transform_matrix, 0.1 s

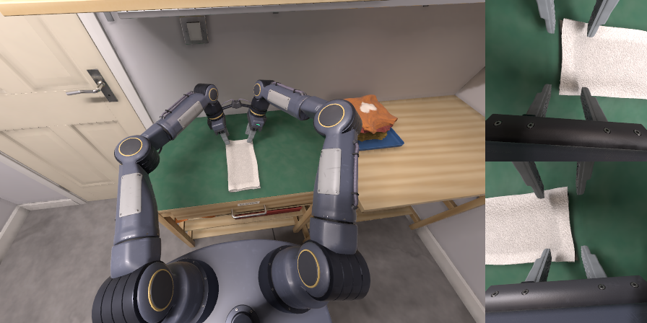R 615 -105 843, -10 26 -96, 99 0 -11, 47. L 614 -5 843, -10 -26 -96, -99 0 11, 47. Base. Head -7 54. Camera 47 -9 1450, 58 -7 -81, -12 -99 0
right matrix: 0.032 0.994 -0.101 0.615 0.965 -0.005 0.262 -0.105 0.261 -0.106 -0.960 0.843; gripper: 0.047
left matrix: 0.025 -0.994 -0.103 0.614 -0.965 0.003 -0.261 -0.005 0.260 0.106 -0.960 0.843; gripper: 0.047
base: 0.000 0.000 0.000
head: -0.119 0.949

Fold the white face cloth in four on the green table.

right matrix: 0.032 0.994 -0.102 0.614 0.963 -0.004 0.270 -0.105 0.268 -0.107 -0.957 0.835
left matrix: 0.026 -0.994 -0.105 0.613 -0.963 0.004 -0.269 -0.006 0.267 0.108 -0.957 0.836
